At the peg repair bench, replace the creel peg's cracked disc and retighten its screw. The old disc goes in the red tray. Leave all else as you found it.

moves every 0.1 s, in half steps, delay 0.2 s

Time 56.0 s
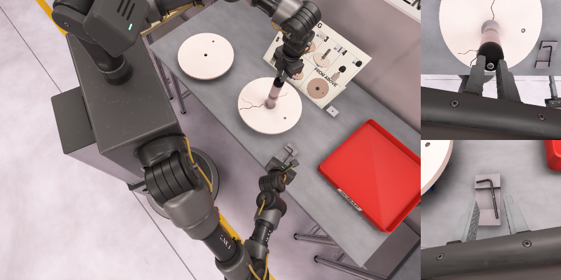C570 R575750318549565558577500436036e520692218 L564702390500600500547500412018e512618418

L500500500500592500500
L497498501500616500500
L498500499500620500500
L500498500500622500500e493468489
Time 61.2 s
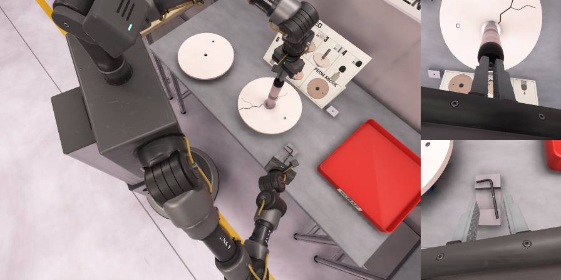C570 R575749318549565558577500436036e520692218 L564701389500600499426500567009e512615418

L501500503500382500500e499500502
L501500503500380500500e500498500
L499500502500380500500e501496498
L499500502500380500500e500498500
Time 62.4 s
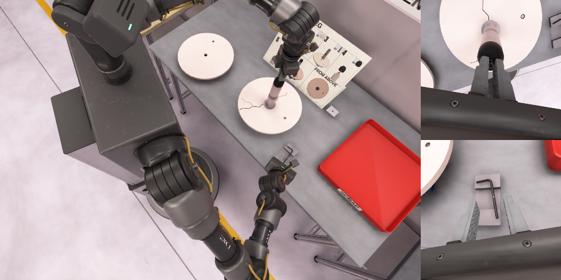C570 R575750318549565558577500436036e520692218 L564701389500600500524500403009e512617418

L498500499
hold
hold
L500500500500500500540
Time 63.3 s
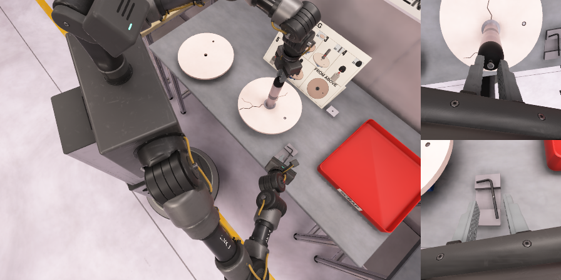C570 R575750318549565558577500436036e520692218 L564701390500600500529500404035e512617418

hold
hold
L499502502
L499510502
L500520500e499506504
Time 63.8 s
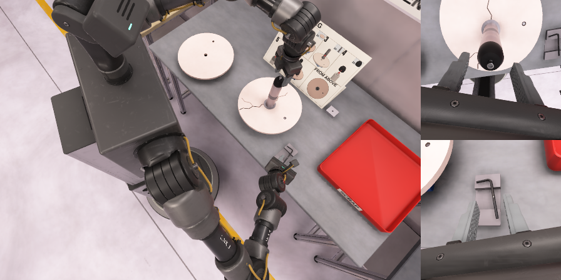C570 R575750318549565558577500436036e520692218 L564701389499600500529500404060e512617418

L500536500501496498500
L498550499
L498558499500496500500
L500554500500496500500
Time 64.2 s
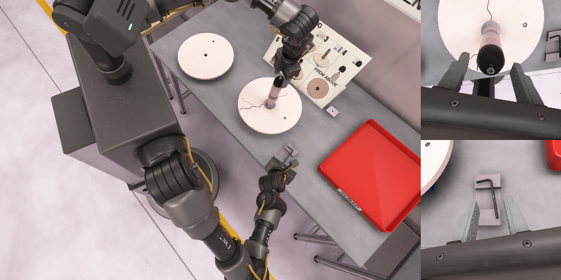C570 R575750318549565558577500436036e520692218 L564707390500600500531500405060e513621418

L500544500500496500500
L500530500
L500512500500498500500
L498504499
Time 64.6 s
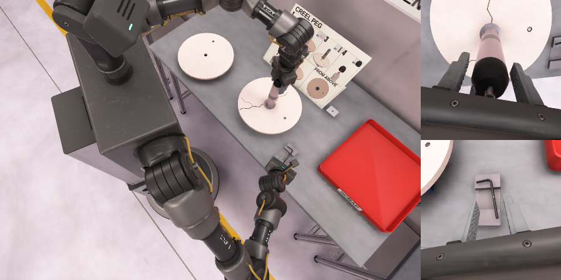C570 R575750318549565558577500436036e520692218 L564717390500600500533500406060e514628417

hold
L499500502498500499460
L499498502498500499460
L500500500500500500460
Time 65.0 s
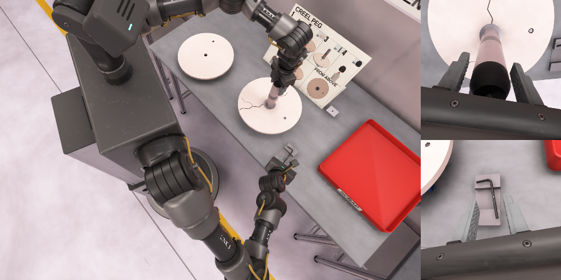C570 R575750318549565558577500436036e520692218 L564719389500600500534500406060e514628418

L500500500500500500460
L500500500500500500460
L498500499500500500490
L498500499500500500490
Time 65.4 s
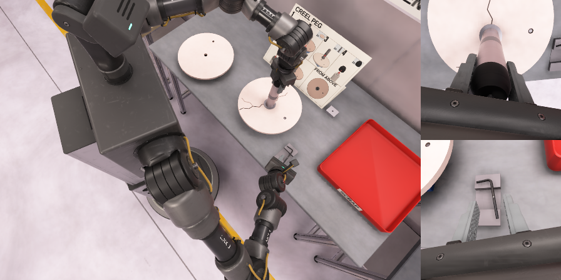C570 R575750318549565558577500436036e520692218 L564718390500600500534500406041e514628418

L500500500500500500490
hold
hold
hold
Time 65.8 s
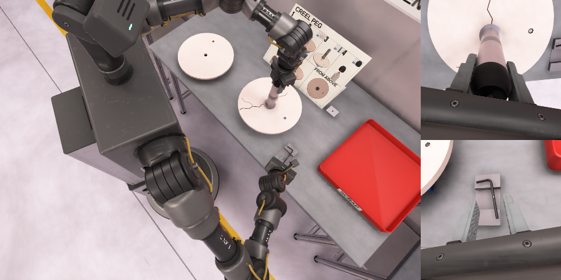C570 R575750318549565558577500436036e520692218 L564718390500600500534500406041e514628418

hold
L500494500
L500488500
L500482500
L498480499
hold
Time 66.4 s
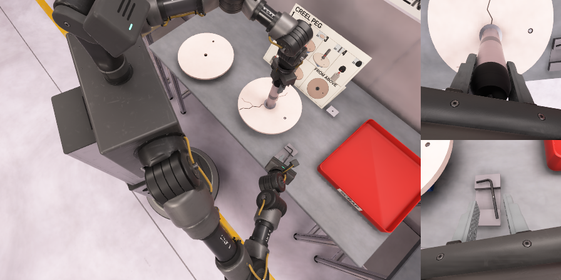C570 R575750318549565558577500436036e520692218 L564717390500600500534500406041e514627418

L498490499
L500494500
hold
hold
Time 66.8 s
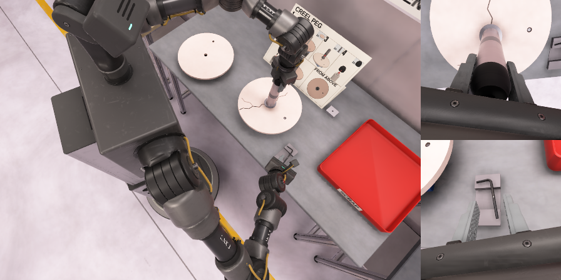C570 R575750318549565558577500436036e520692218 L564715389500600500534500406041e513626418

L498482499
L497464501
L499434502e493452502
L500410500e490436499
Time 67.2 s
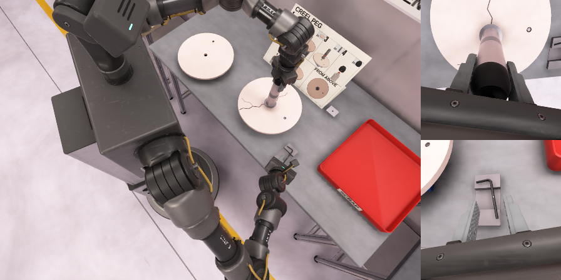C570 R575750318549565558577500436036e520692218 L564713389500600500534500406041e513624418

L500392500e485420493
L498386499e481412487
L498384499e477408480
L500384500e475414473
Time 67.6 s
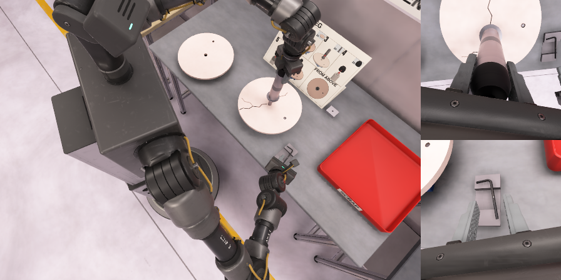C570 R575750318549565558577500436036e520692218 L564695390500600500534500406041e510609417

L500388500e474422469
L498400499e473428466
L500424500e478448472
L499450504e485468482
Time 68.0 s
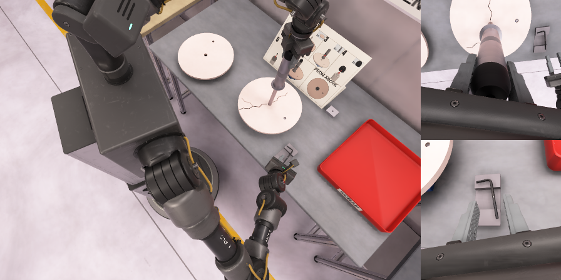C570 R575750318549565558577500436036e520692218 L564671390500600500534500406041e505592411

L491476514
L482492530
L465504556
L452514577
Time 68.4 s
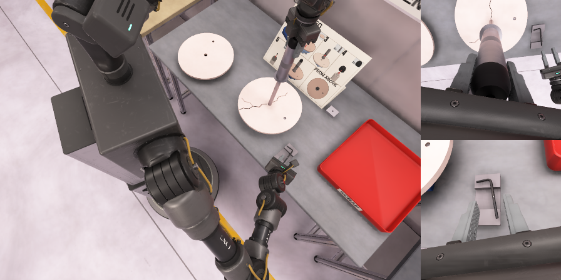C570 R575750318549565558577500436036e520692218 L563663391500600500534500406041e502587412

L446536581e469506603
L447560578e473522596
L452572571e475534589
L454578569e475540584
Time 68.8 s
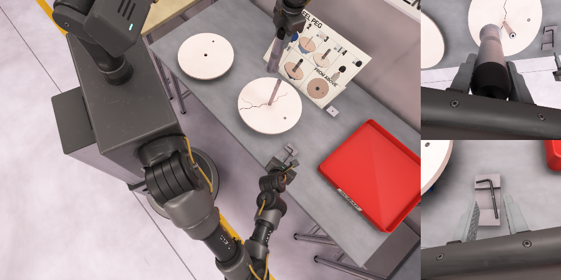C570 R575749318549565558577500436036e520692218 L554669406500600500534500406041e496589433

L454580569e475550582
L452582571e475554578
L452580571e471552570
L452582569e472550560
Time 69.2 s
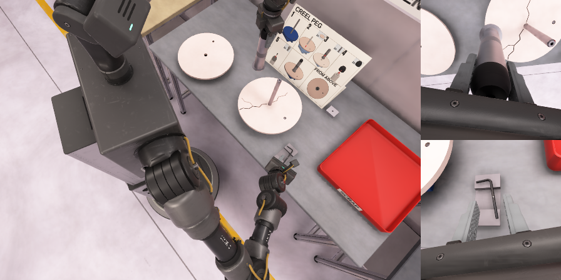C570 R575750318549565558577500436036e520692218 L544686421500600500534500406041e491599451

L461584557e478552550
L469590545e486554537
L481598527e498570527
L489604515e507588517
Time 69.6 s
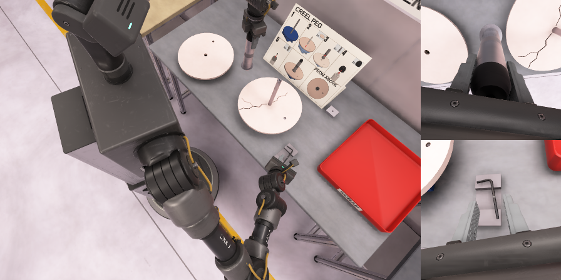C570 R575749318549565558577499436036e520692218 L535704435500600500534500406041e486611462

L494608506
L497602501
L498570499
L501534498
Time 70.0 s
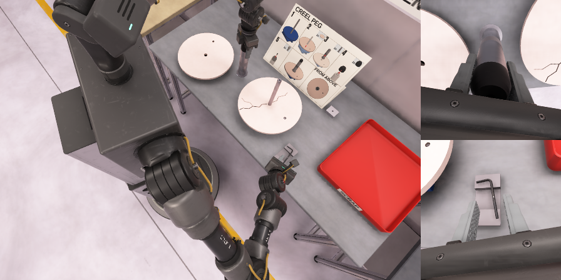C570 R575750318549565558577500436036e520692218 L533727438500600500534500406041e488628464

L501510496
L499504497
hold
hold
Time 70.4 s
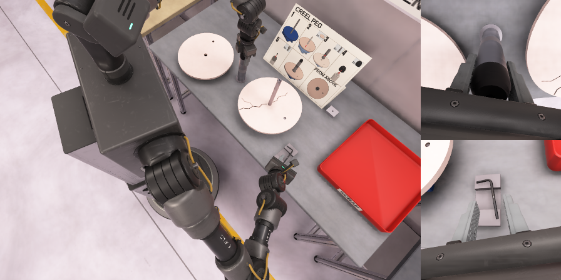C570 R575750318549565558577500436036e520692218 L533735438500600500534500406041e489632463

L500502500500500500519
hold
hold
hold
hold
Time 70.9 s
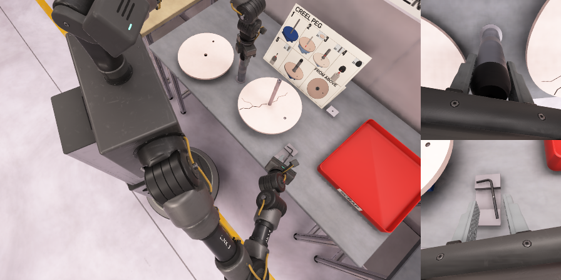C570 R575750318549565558577500436036e520692218 L533735438500600500534500406054e489633463

hold
L498496499
L498488499
L500474500
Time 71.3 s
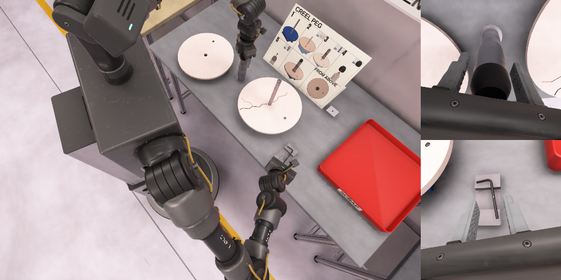C570 R575750318549565558577500436036e520692218 L533735438500600500534500406060e489633463

L500452500
L500430500e490448505
L500418500e489440503
L495420503498498499540e480444508
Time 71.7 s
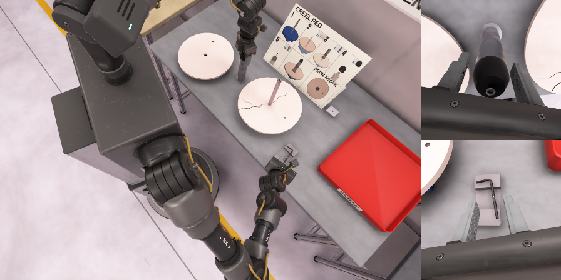C570 R575750318549565558577500436036e520692218 L533728438500600500534500406060e487626464

L474438515496492492540
L449462528492484480540
L421486544486474470540
L405500553484470465532
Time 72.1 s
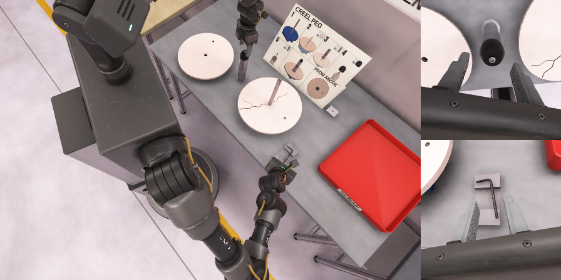C570 R576750318549565558577500436036e520692218 L530713439505600498537497407071e476618472

L400510556483468463500
L403516553483468463500
L414536546482468465500
L422556540483470467500
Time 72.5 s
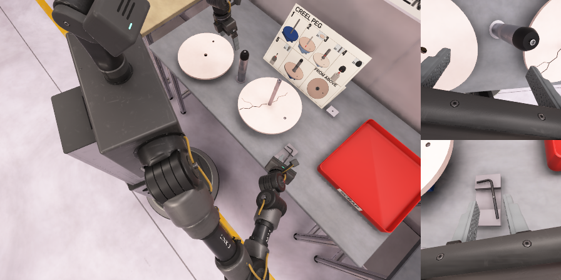C570 R575749319549565558577500436036e520692218 L511714450531595491553475419110e437627490

L428572540485470468500
L429580542485470468500
L431582543485472468500
L435576540487474468500
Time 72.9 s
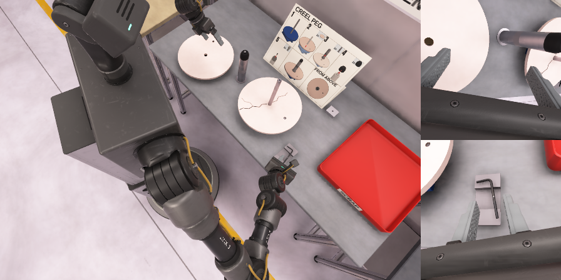C570 R575750318549565558577500436036e520692218 L495726459554583490561453436110e403640490

L450556532493480477500
L468538521497488484500
L487520508
L497508501499498497500
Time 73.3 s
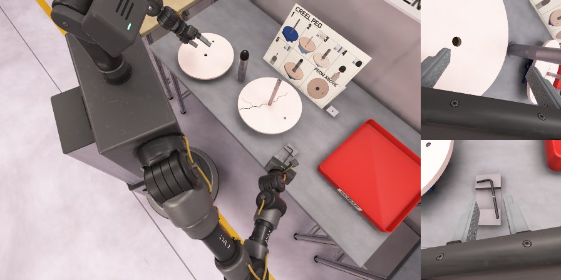C570 R575749318549565558577499436036e520692218 L482739466570571495560437450110e394644487

hold
hold
R494500506507500504500 L496500492499496496460
R486502512515502511500 L491502482497488489460
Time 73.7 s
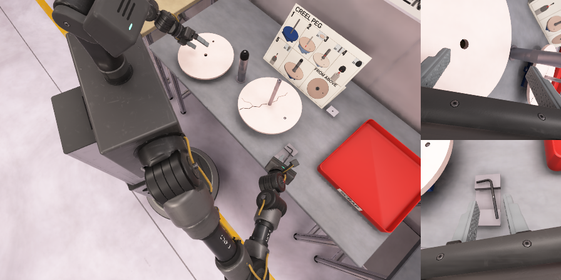C570 R575750318549565558577500436036e520692218 L482741467572569495559435452110e394645487

R477504520527506521500e494504498 L483502467497474478460e508542496
R468504527536510531500 L475500454497464470500e518576491
R465502531540510532500 L467500452498460466460e525606483
R464502533538510531500 L466500455498460466460
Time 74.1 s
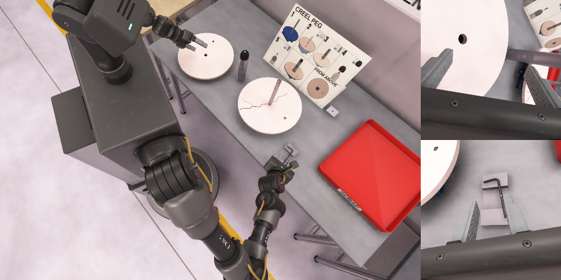C570 R572750322544562566574517435036e518693218 L479741462579561503557428461089e396653486

R470502526533508528500 L470500463497464470463
R477500520527506521500 L478502470497472476500e500604456
R482502515520506515500 L485502476500478481500e464580448
R485500514518506514500 L484500478501480484500e439566442
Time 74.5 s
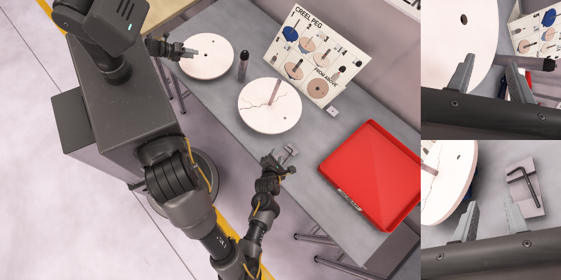C570 R565750328536552578562549439036e514697218 L473741453587543524548416477032e399675479

R483500513518504514500 L481498479499480485500e431560433
R480500517522506518500 L479500474498476480500e424568416
R476500522529508522500 L475500467498470474500e416578389
R473500525534508526500 L469500460499466472500e416580363
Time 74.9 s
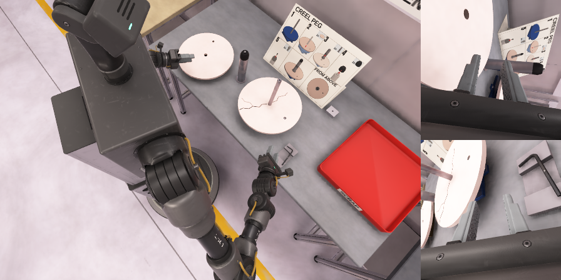C570 R561751331534544583554563444036e510700220 L470741449587533536541410484031e385689466

R468500527541510530500 L462500456498460468500e422580338
R465502531543512535500 L457502450497456463500e435574317
R462500532546512538500 L457508452497458465500e456560319
R464498533547512536500 L463514459497464470500e479542340
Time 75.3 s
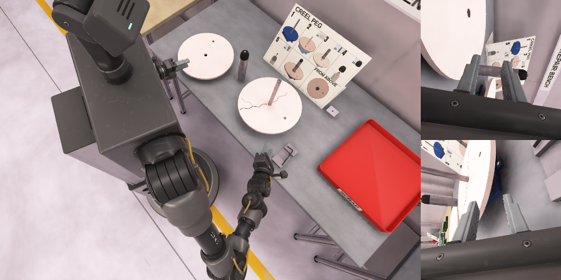C570 R555751336532528590535585461036e502707224 L463742440580516558524403494031e369705433

R466504533543512535500 L476524471499472477500e498532369
R473508538540510532500 L485536482497478482500e511524390
R488516542529508522500 L496546494497486489500e516520419
R503526549515504511500 L501554503500492494500e520516439
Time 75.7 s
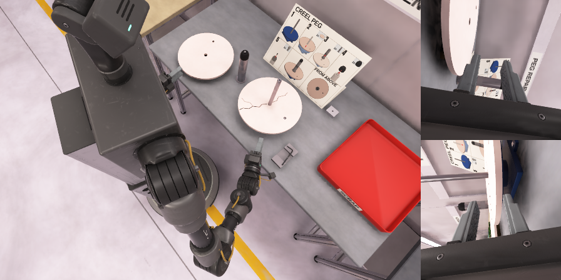C570 R548751343535507593508599490036e491716232 L456745432566502576504400499031e367712404

R515524551 L506556508e521516454
R518514548 L509556511e523512461
R518506542 L508544509e517508472
R517502539 L503528503e513506481
